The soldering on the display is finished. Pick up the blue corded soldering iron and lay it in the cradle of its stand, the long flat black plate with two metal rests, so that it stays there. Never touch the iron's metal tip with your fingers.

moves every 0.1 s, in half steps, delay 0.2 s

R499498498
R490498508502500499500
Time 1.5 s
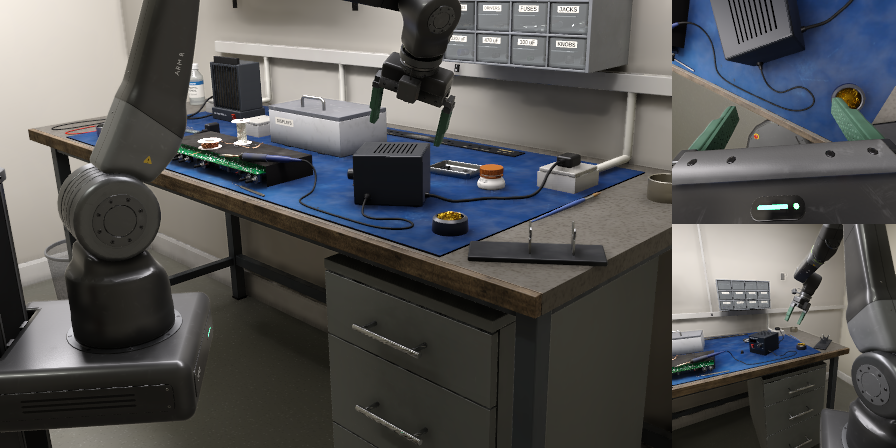C519 R526572590485590541589530465110e455480535

R477498521506498499500
R460498540513500497500
R446498555522502493494
R438496564527506490500
R436496563531512489489
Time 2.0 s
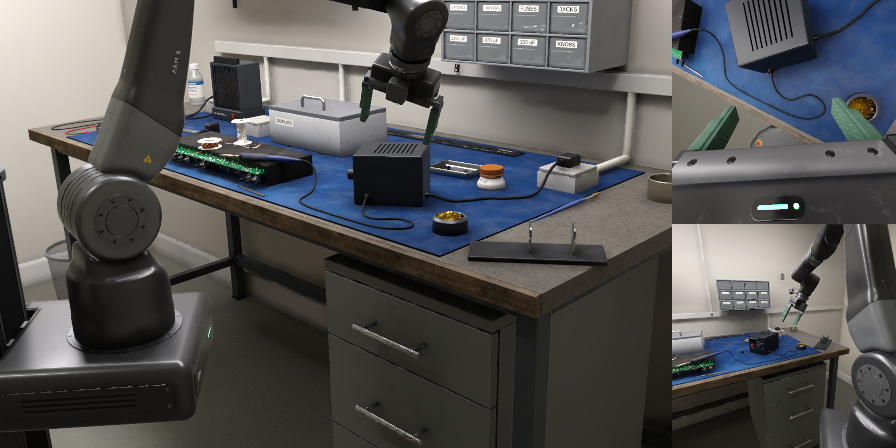C519 R519572598488586549590531468110e450478535

R438496562532518487500
R444496557532520487496
R446498555529522488500
R448500554527526490495
R446500555525528489500
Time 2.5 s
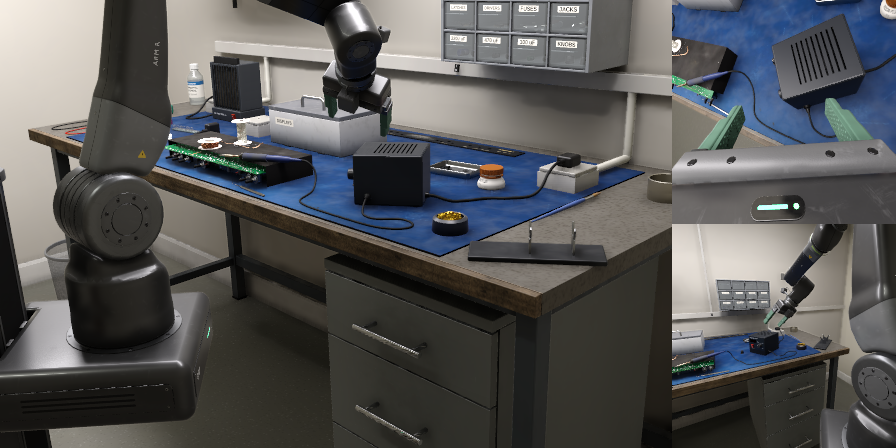C519 R503572615506570571588530463095e437474531

R444498555523528489495
R446500555521530489500
R446500555519532490495
R448502556514534493500
R448502554508534494496
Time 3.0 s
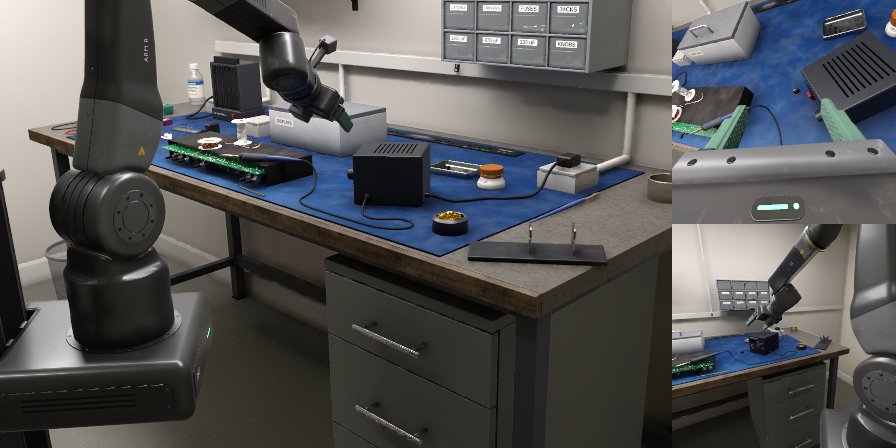C519 R489573631534553578578531446080e429473533

R448502554506536493500
R449502552503538495495
R449504550500538498500
R452506546496538499495
R457506545494538501500
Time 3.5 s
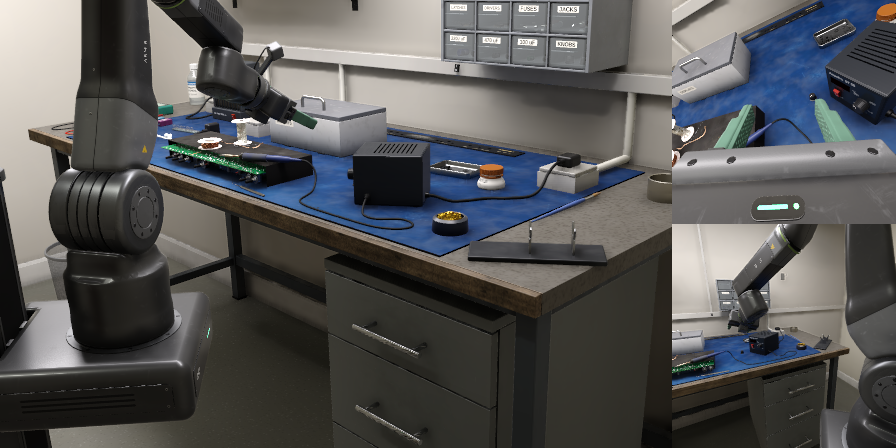C519 R475574645561547564557530424071e425476545

R457506543494538501495
R460506540493536503500
R462508538493536504496
R465508537492536506500
R465510537490536508495
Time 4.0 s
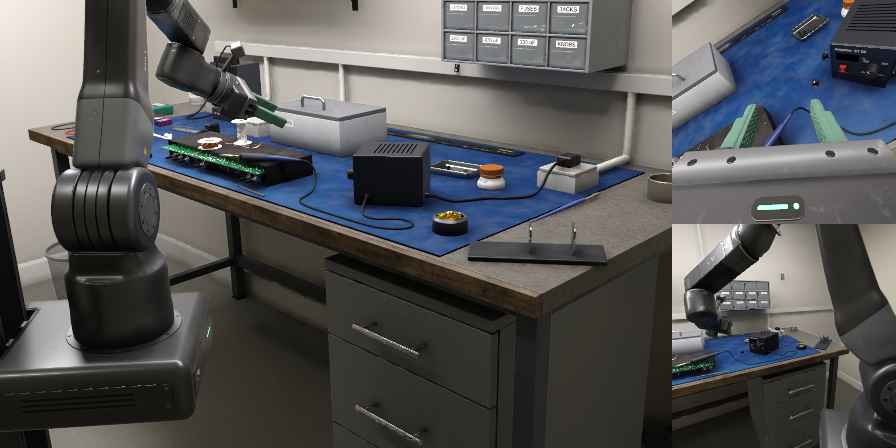C519 R464576657577552536527525407057e420484564

R465512535489536512500
R466514533489536512500
R470514532491534514500
R472516532491530514500
R476518525489528514500
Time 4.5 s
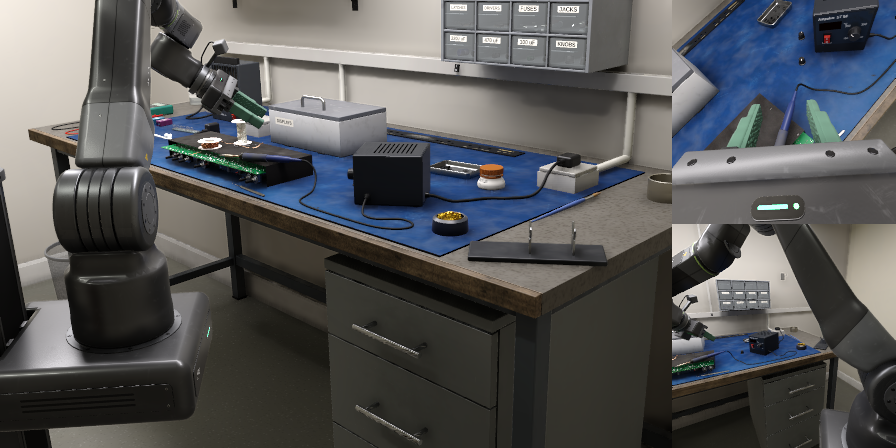C519 R454580667578562504492516402052e417496582

R481520520489524514497
R489520514491520514500
R494520509491516512497
R499518506492514508500
R501516502494512507500
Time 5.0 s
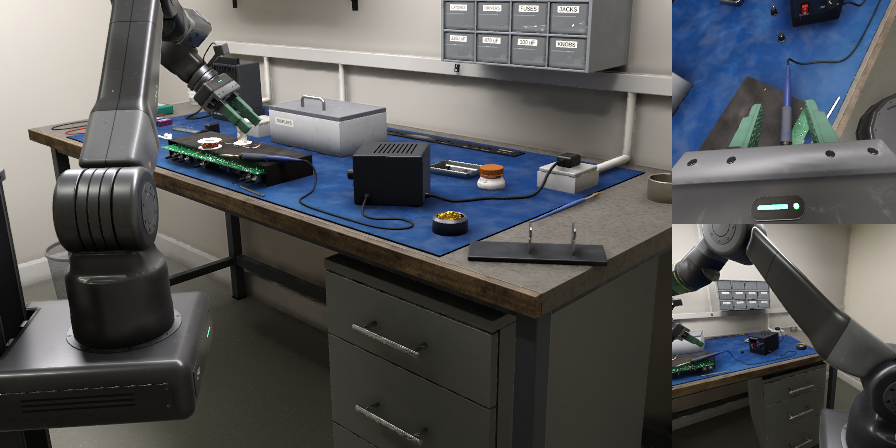C519 R449585672568571482471504405049e419509595

R502510500497508505500
hold
hold
hold
hold
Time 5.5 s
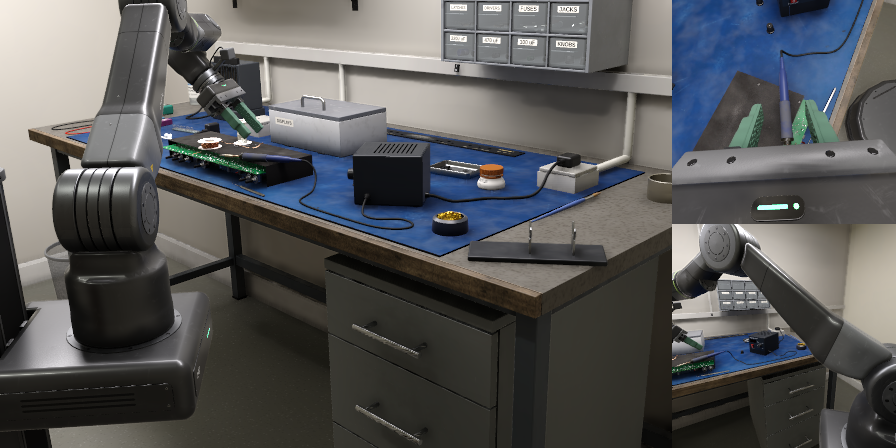C519 R449587673564573476465500406049e420513599

hold
R501498496
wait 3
R510510494
R520524492500500500496
R527536492
R525542491500500500493
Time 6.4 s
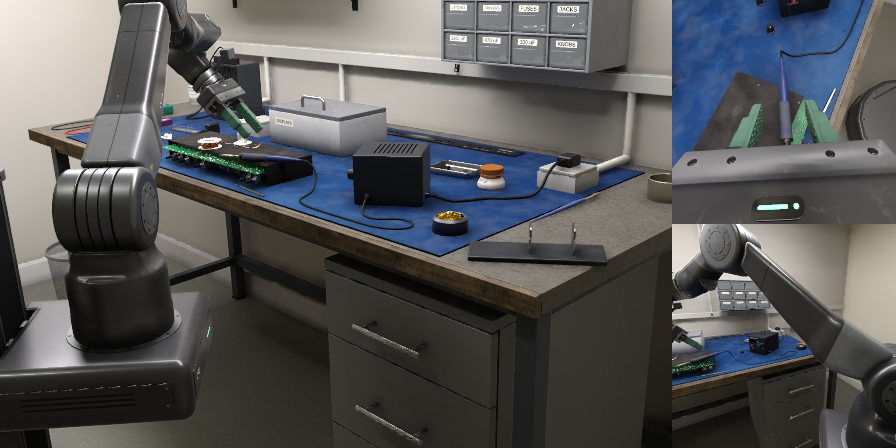C519 R450589672564573476465500406049e421513598

R518540492
R512534494
R507526497
R503520497
R501510496
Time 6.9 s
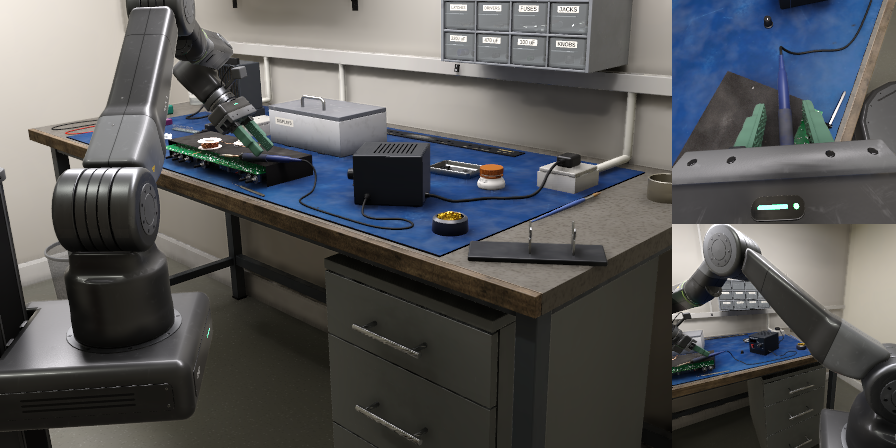C519 R455600671564572476465500406042e423516600

R500502498500500500497
R500498500500500500497
hold
R500500498500500500460
R500500498500500500460
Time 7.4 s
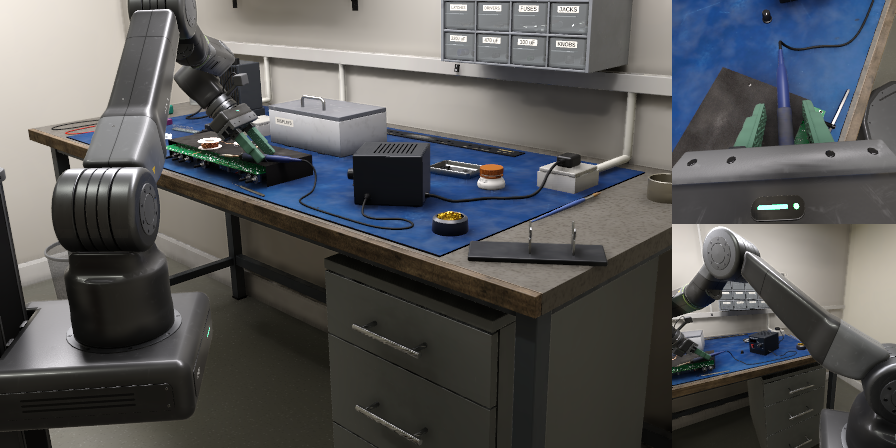C519 R456601671564572476465500406042e423517601

R500498498500500500479
hold
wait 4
R501482496
R502460492
R504438482
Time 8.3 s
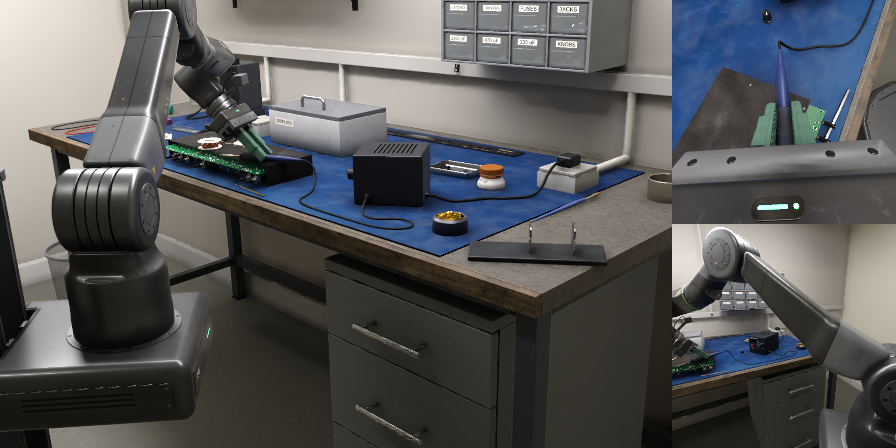C519 R456600671565572475465500406017e423516600

R507426469
R514424448
R519428428500498500500
R522440413
R524452405498500500500
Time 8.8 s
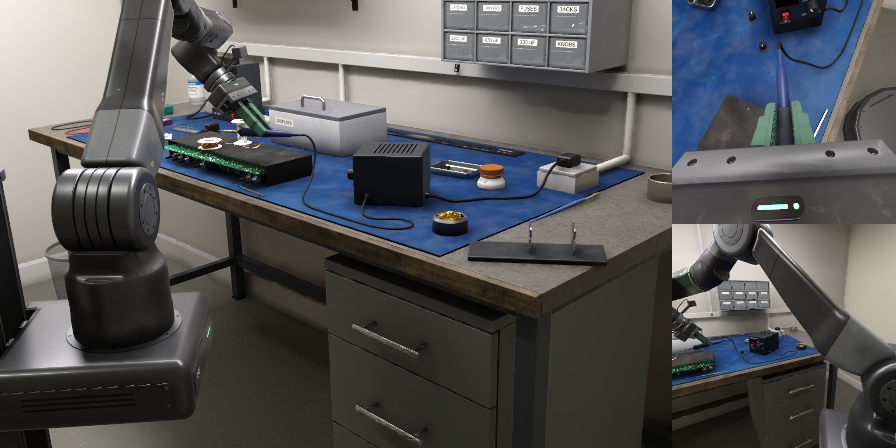C519 R458582661565573476466500406017e424502588

R529466402498500500500
R531474401498498501500
R538480400
R543486403500498500500
R552492407
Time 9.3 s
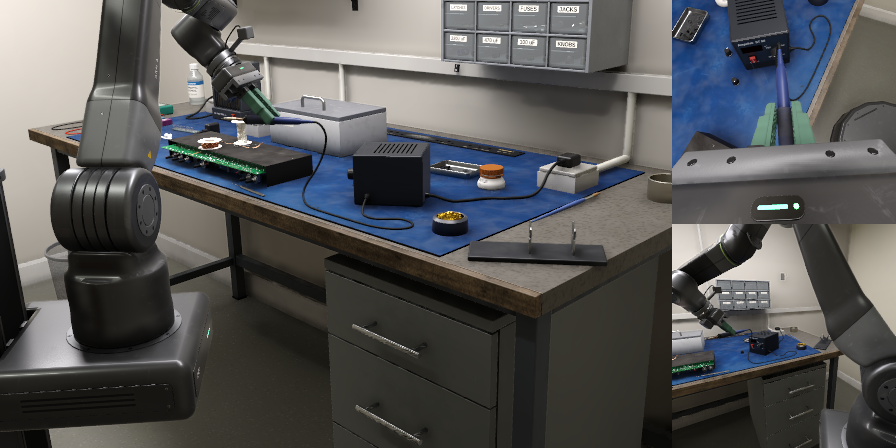C519 R466573635565573477467499406017e426485566

R560494411
R567494417502500500500
R573496423
R580498428502500499500
R583500435502500499500
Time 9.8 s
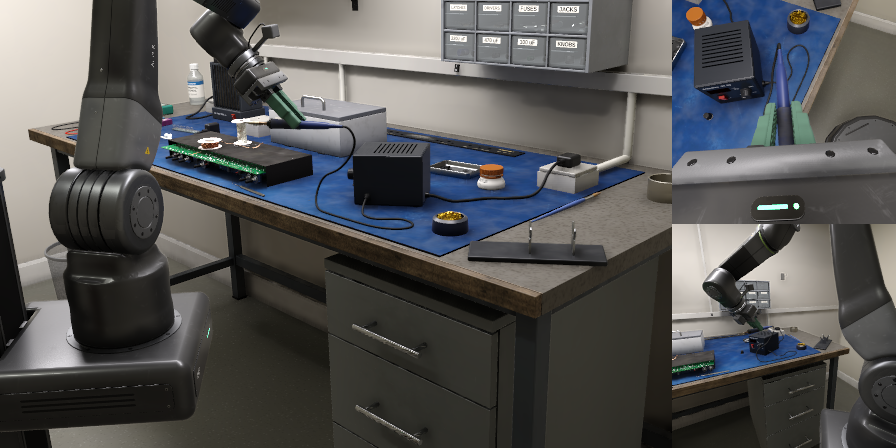C519 R482572612565573478468500405017e429477548

R586498440
R589498443502498500500
R593500446504498499500
R593502446
R594502450502498499500
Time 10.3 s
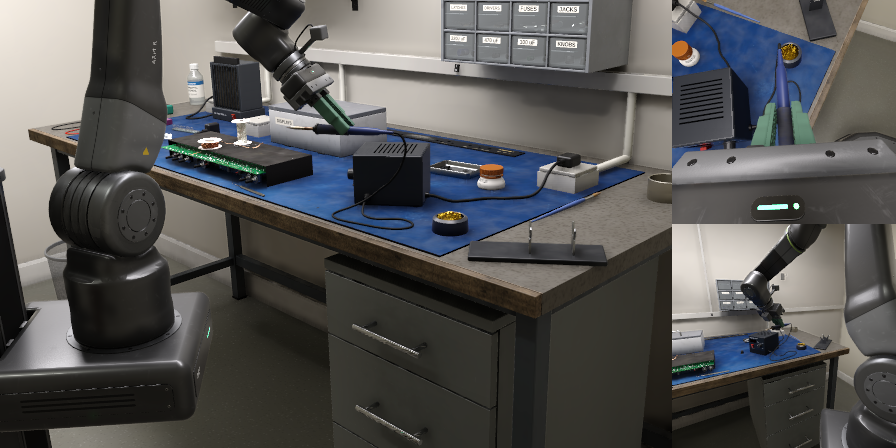C519 R506572596565573481469503405017e434475538

R593502452
R594504450502498500500
R594506450502498500500
R593506452502496499500
R593506452
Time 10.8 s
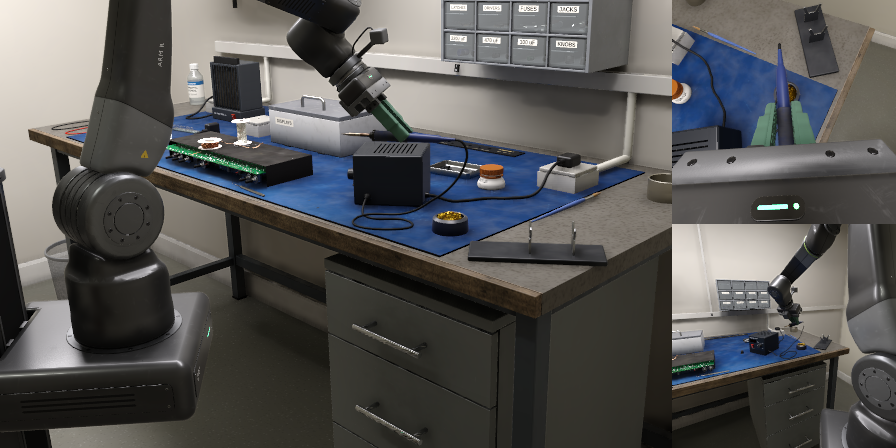C519 R531574583565574483470504405017e443476535

R592510450502498499500
R590514447504496499500
R587518444
R583520441503498497500
R577526442
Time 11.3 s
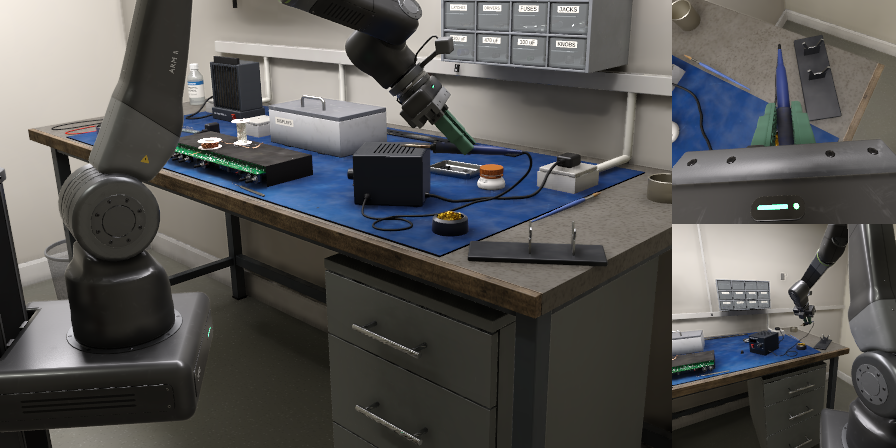C519 R556578569566574487473507404017e455480532

R567528442502496499500
R554532445500496498500
R543534448500496498500
R531536456500496500500
R521534462500496500500
